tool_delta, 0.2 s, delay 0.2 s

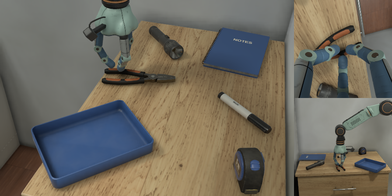R -62 468 734, 0 100 0, -46 0 89, 13, tips 0 -15 147, 13 7 147, -12 7 147. Camera 516, 1 62 79, 100 -2 0

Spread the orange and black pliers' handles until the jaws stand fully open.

R500499522500500500487t500510499i491495499m509495499
